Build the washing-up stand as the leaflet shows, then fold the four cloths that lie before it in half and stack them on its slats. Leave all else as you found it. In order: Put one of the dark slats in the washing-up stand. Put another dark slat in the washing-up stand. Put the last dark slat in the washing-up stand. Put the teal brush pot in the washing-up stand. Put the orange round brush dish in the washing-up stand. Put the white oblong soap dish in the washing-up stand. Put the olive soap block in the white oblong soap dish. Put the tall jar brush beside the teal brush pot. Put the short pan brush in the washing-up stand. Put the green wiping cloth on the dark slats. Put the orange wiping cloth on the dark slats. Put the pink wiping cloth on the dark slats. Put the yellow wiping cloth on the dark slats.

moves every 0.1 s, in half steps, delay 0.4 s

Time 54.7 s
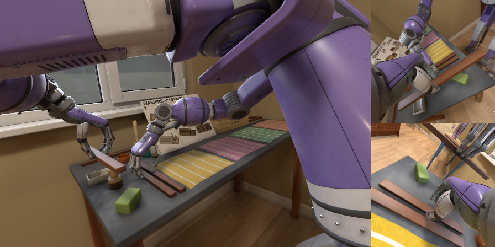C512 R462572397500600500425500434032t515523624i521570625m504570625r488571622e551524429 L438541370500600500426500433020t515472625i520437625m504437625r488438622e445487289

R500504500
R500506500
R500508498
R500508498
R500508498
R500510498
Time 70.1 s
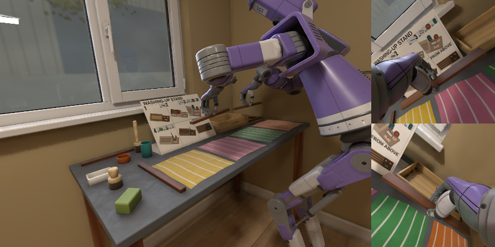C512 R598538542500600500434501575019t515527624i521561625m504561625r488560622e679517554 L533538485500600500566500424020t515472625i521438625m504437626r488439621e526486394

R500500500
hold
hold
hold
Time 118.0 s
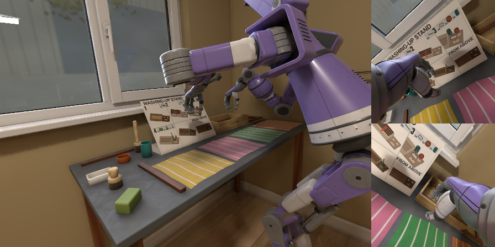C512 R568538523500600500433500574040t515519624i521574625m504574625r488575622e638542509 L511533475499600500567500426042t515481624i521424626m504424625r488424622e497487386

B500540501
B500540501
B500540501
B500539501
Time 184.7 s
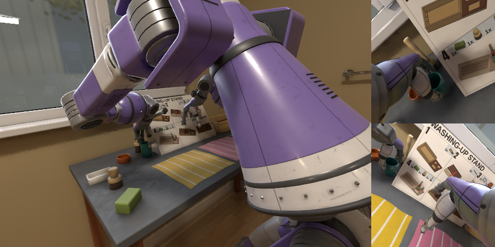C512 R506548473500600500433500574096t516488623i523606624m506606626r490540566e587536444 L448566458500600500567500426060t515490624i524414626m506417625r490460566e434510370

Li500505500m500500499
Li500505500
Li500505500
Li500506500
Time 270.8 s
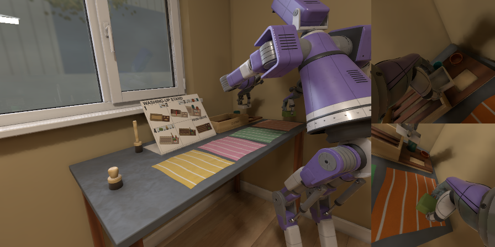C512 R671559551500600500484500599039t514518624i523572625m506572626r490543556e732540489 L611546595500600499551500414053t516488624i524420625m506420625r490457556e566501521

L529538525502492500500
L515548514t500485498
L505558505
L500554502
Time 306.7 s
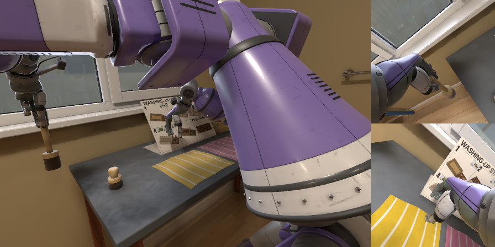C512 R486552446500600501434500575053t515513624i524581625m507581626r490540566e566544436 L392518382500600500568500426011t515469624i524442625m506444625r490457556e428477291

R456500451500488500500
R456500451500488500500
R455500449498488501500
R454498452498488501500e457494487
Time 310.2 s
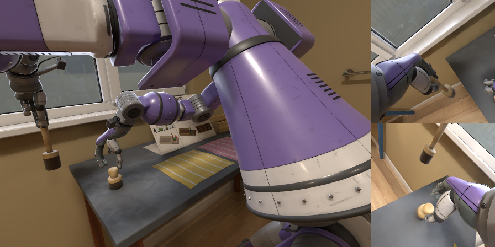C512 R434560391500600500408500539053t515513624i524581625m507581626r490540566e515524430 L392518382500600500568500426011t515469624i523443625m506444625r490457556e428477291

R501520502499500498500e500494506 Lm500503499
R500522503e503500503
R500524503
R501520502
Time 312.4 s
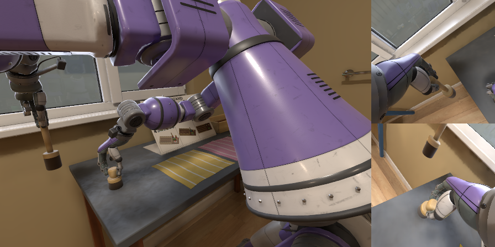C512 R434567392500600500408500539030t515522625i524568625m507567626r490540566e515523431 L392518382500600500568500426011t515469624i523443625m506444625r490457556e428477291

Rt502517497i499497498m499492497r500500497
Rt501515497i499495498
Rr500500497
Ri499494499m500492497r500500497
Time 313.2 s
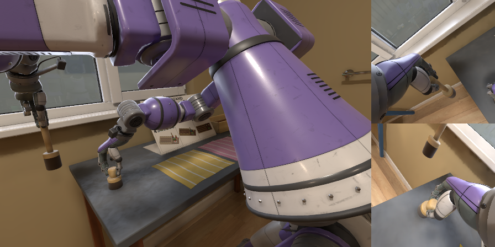C512 R434567392500600500408500539025t515525624i524565625m506565626r490541563e515523431 L392518382500600500568500426011t515469624i523443625m506444625r490457556e428477291

R500482500e492486506 L505500503
R500468500e485470516 L510500505
R501456502r500501499e484466519 L512500508
R507450505e487468519 L515498508
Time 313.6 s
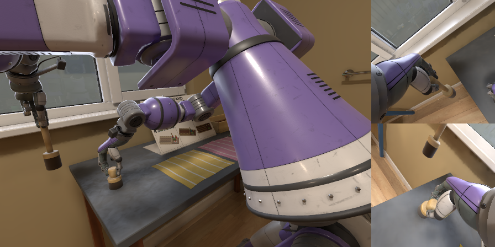C512 R434566392500600500408500539025t515525624i523565625m506565626r490541559e515523432 L392518382500600500568500426011t515469624i523443625m506444625r490457556e428477291

R513452512502502499500e492462528 L518498509
R524464522502504499500e503466534 L519500510500502500500
R533480533500508500500e518484537 L519500510
R542490543500510500500 L519500510
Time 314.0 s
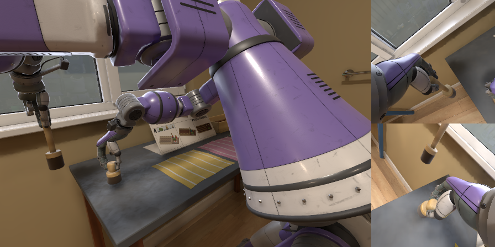C512 R434560392500600500408500539025t515525625i523565625m506565626r490542557e513518434 L394518383500600500568500426011t515469624i523443625m506444625r490457556e427477292

R547496546499510498500 L519500510
R547498546499510498500 L518498511
R547500549500512500500 L519500510
R546500548502512499500e544500536 L519500510500502500500
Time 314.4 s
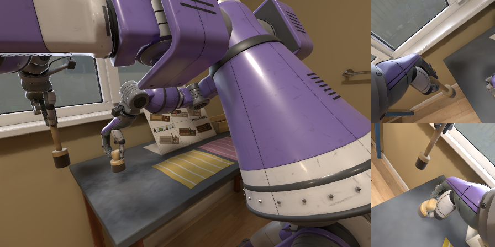C512 R439552396500600500409500541025t515525625i523565625m506565626r490542556e514512441 L398518385500600500567500426011t515469624i523443625m506444625r490457556e427477293

R549500548502510499500e545496535 L519500510
R547500546500510500500e548498532 L518500509
R546500548499510498500e550500531 L518500509
R546498548500510497500e550498528 L518500511
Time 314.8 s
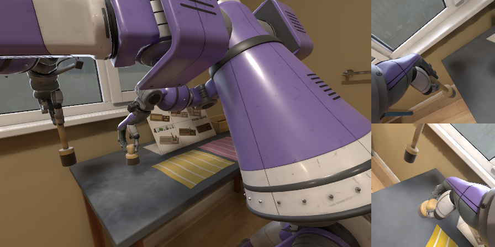C512 R449552407500600500413500549025t515525625i523565625m506565626r490542556e523514449 L402518387500600500567500426011t515469624i523443625m506444625r490457556e426478294

R547498546502512499500e552496527 L518498511
R547500546500512500500e553494526 L519500510500502500500
R549500548500510500500 L519500510
R547498549500510500500 L519500510
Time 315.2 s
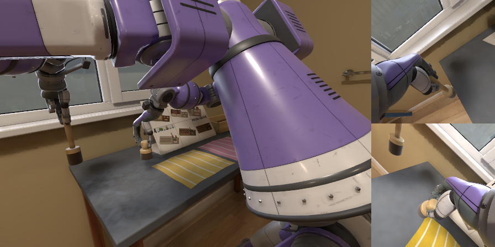C512 R460552417500600500417500555025t515525625i523565625m506565626r490542556e534514457 L406518389500600500566500425011t515469624i523443625m506444625r490457556e425479296

R546498548500510500500 L519500510
R546500548500512500500 L518500509
R547500546502512499500e560484518 L518500509
R547500546500510497500e558480516 L518500511500502500500
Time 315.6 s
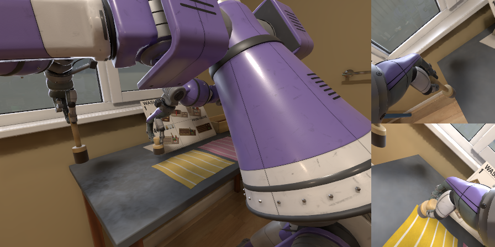C512 R470551427500600500422500562025t515525625i523565625m506565626r490542556e546513462 L410518392500600500566500425011t515469624i523443625m506444625r490457556e424479298

R546498548499510498500e563490509 L518500511e495496512
R547500549500510500500 L518500509
R545498543500510500500 L518498509
R535498536500508500500 L515500508
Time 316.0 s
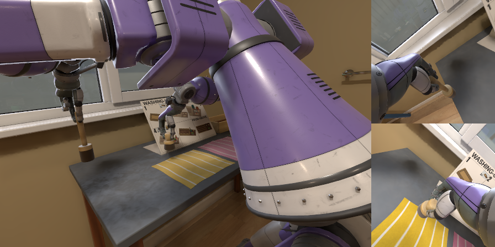C512 R481551438500600500427500568025t515525625i523565625m506565626r490542556e560510466 L414518394500600501566500425011t515469624i523443625m506444625r490457556e423480300

R525500526502506499500 L508500506
R516500515502504499500 L505500503
R509500508500502500500
R503500503
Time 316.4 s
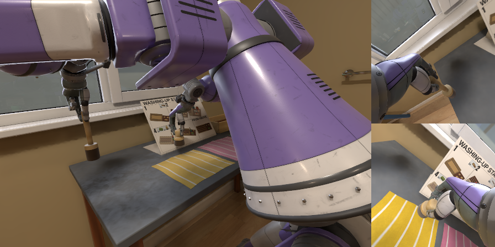C512 R491551448500600500432500574025t515525625i523565625m506565626r490542556e573508467 L418518396500600500565500424011t515469624i523443625m506444625r490457556e422480303

Rt499515496m500491496r500501499
hold
hold
Re502512493
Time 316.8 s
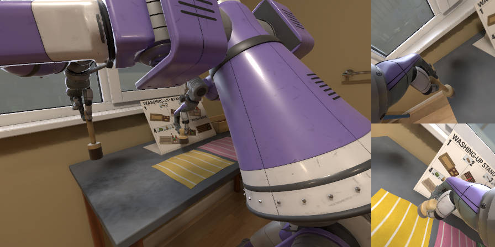C512 R495551452500600500435500576025t515525625i523565625m506565626r490542556e579506467 L419518397500600500565500424011t515469624i523443625m506444625r490457556e421480304

Re506538482
Re507556471
Re506564464
Re502564459
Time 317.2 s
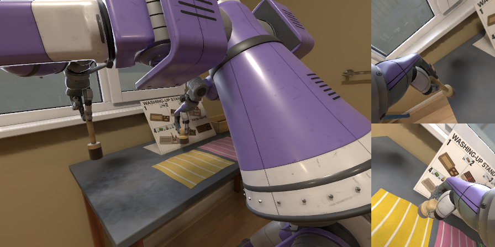C512 R495551452500600500435500576025t514524624i523565625m507565625r490543555e579506467 L419518397500600500565500424011t515469624i523443625m506444625r490457556e421480304

Re498566454
Re496566449
Rt502515497e492564444
Re487562438
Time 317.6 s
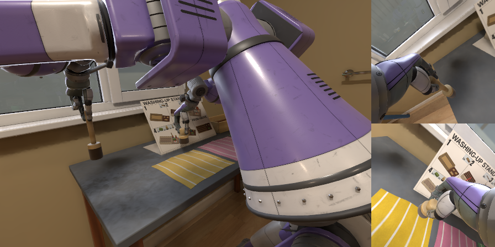C512 R495551452500600500435500576025t514524624i523565625m507565625r490543555e580517462 L419518397500600500565500424011t515469624i523443625m506444625r490457556e421480304

R499500498e481562435
Re477556433
Re484536453
R500500500
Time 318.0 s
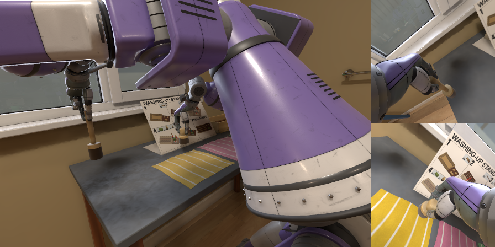C512 R495551452500600500435500576025t514524624i523565625m507565625r490543555e579531451 L419518397500600500565500424011t515469624i523443625m506444625r490457556e421480304

hold
hold
hold
hold
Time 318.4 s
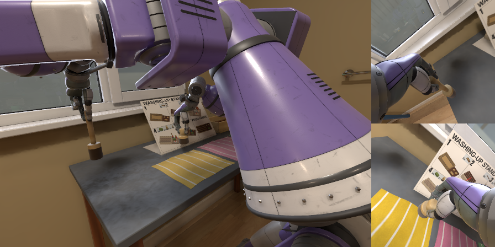C512 R495551452500600500435500576025t515524625i523565625m507565625r490543555e575542438 L419518397500600500565500424011t515469624i523443625m506444625r490457556e421480304

B500498500
B500495500
B500491500
B501487500
B501483500
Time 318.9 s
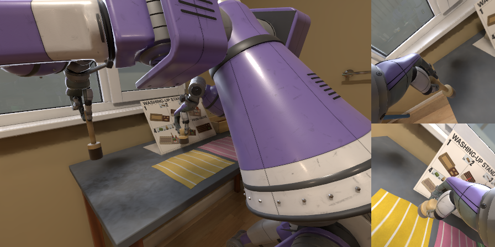C512 R495551452501600500435500576025t515524625i523565625m507565625r490543555e575542438 L419518397500600500565500424011t515469624i523443625m506444625r490457556e421480304

B501480500
B500477499
B500475499
B501472500
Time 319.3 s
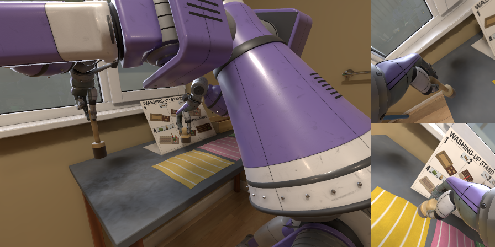C512 R498551455501600500435500576025t515524625i523565625m507565625r490543555e577542440 L423518400500600500565500424011t515469624i523443625m506444625r490457556e424480306

B501470500
B501468499
B501466499
B501464500
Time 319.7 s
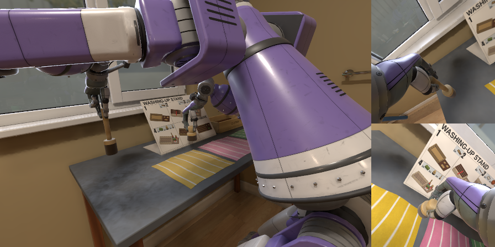C512 R506551462501600500435500576025t515524625i523565625m507565625r490543555e585542447 L430518407500600500565500424011t515469624i523443625m506444625r490457556e431480313

B501463500
B501462499
B501461499
B501461499
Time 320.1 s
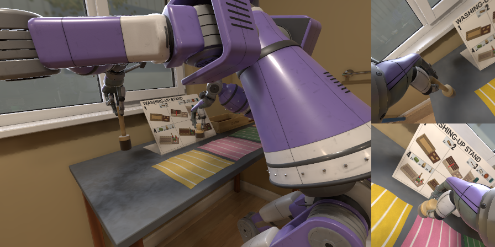C512 R517551472501600500435500576025t515524625i523565625m507565625r490543555e595542456 L441518417500600500565500424011t515469624i523443625m506444625r490457556e441480322

B501462500
B501461500
B501462499
B501463499
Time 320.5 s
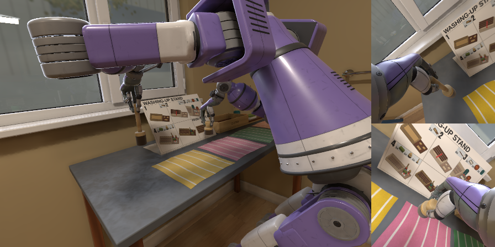C512 R529551483501600500435500576025t515524625i523565625m507565625r490543555e608542467 L454518428500600500565500424011t515469624i523443625m506444625r490457556e453480334

B501464500
B501465500
B501468499
B501469499
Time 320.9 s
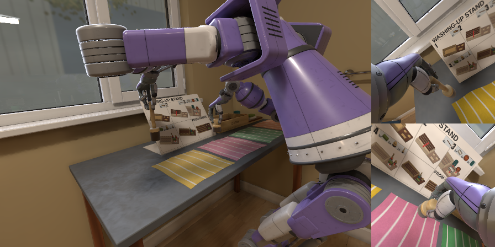C512 R542551494500600500435500576025t515524625i523565625m507565625r490543555e620542478 L466518440500600500565500424011t515469624i523443625m506444625r490457556e466480345

Lt501487497i499509497 B501472500
B501475500
B501477500
B500481499
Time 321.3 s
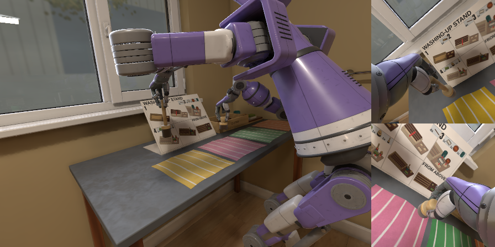C512 R553551504501600500435500576025t515524625i523565625m507565625r490543555e631542488 L477518450500600500564500424011t515469624i523443625m506444625r490457556e477480355

B500484499
B500487500
B501491500
B500495500
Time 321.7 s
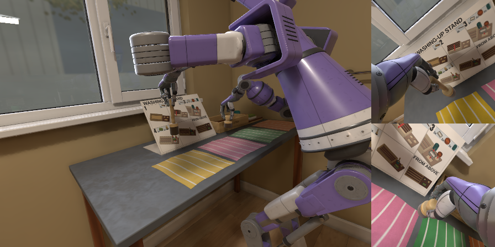C512 R561551511500600500435500576025t515524625i523565625m507565625r490543555e640542496 L485518457500600500564500424011t515469624i525443625m506443625r490457556e485480363

B500497500
B501496497
B502493492
B503487487
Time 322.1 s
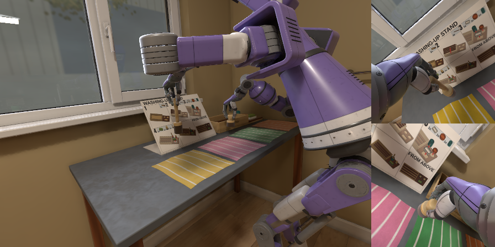C512 R565551515500600500436500576025t515524625i523565625m507565625r490543555e644542500 L489518460500600500564500423011t515469624i525443625m506443625r490457556e489480367

Lt503488496 B504481482
Ri500495499m499491497 B505476477
B506472473
B506469469
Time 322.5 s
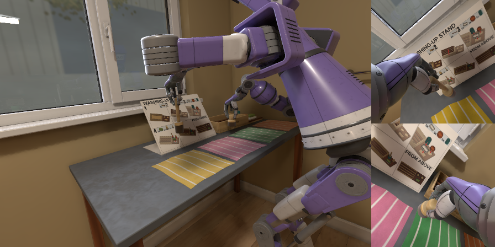C512 R567551517501600500437500577025t515524625i523565625m507565625r490543555e646542501 L490518464500600501563500422011t515469624i525443625m506443625r490457556e490480370

B507466466
B507464465
B507464464
B507464464
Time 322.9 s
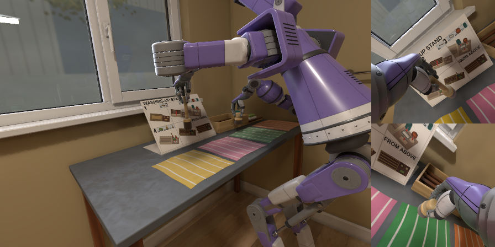C512 R582551529501600500443500582025t515525625i524565625m506565626r490543555e658542506 L501518481500600500557500418011t515469624i525443625m506443625r490457556e494480386

B507465465
Li497510496 B507466467
B506470470
B506473473
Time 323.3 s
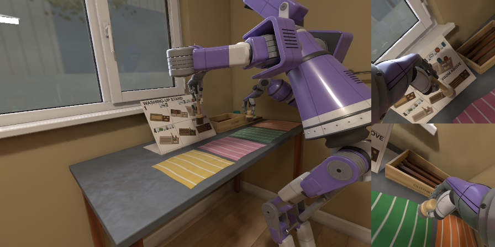C512 R605551543500600500452500588025t515525625i524565625m506565626r490543555e678542512 L520518505500600500548500412011t516469624i525443625m506443625r490457556e501480410

B505477477
B504482481
B503487486
B502492492
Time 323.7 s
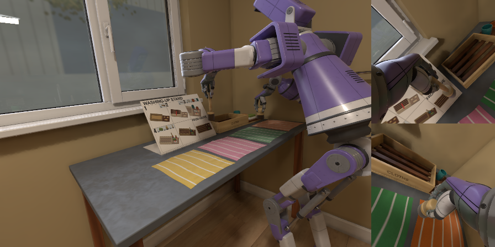C512 R627551554500600500461500592025t515525625i524565625m506565626r490543555e697542517 L538518525500600500539500408011t515469624i524443625m506443625r490457556e511480433

hold
hold
hold
hold
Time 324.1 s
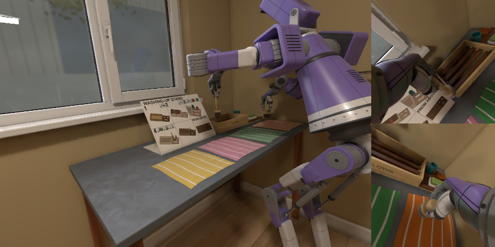C512 R638551559500600500465500594025t515525625i524565625m506565626r490543555e708542518 L549518534500600500535500406011t515469624i524443625m506444625r490457556e517480445

hold
hold
hold
hold
